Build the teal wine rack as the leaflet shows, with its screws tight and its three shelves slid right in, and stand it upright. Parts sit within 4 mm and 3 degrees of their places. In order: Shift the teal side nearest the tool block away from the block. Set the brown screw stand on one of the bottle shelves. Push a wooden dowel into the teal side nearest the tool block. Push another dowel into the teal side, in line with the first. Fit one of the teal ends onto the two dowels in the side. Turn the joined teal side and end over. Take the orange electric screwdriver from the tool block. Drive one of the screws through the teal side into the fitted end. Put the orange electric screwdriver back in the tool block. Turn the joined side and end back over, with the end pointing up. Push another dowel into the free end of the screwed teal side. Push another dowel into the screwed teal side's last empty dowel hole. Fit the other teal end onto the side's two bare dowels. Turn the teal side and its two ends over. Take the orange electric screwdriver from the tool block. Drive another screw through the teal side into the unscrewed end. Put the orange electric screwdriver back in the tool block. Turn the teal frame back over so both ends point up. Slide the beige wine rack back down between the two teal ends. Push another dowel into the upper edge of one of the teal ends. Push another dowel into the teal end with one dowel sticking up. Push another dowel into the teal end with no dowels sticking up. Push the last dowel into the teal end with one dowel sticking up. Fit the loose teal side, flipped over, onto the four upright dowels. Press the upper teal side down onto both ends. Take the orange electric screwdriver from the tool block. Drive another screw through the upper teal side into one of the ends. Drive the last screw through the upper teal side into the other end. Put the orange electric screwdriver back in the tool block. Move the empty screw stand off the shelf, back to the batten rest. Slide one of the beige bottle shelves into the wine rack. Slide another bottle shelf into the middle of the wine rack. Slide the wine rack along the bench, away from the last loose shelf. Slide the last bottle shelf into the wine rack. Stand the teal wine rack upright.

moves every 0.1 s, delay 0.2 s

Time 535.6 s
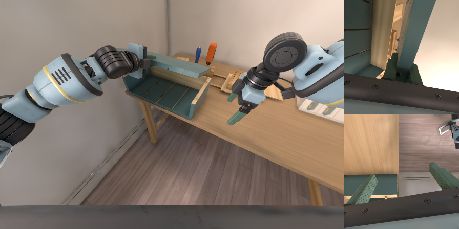C550 R556581320483598505471500404109e625544270 L482565378548526584513403523018e398566282 E500550

L504527504512501493500
L502514503508500495500
R500499499 L501501501
hold
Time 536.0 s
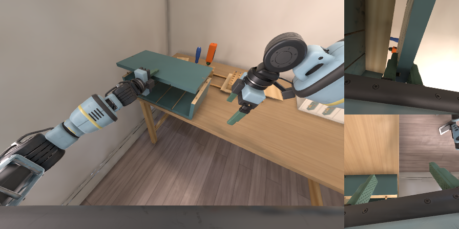C550 R556581320483598505471500404109e625544270 L484580381550505587503400504018e405585276 E500550

hold
hold
L503498498505500497500
L503502497506500497500
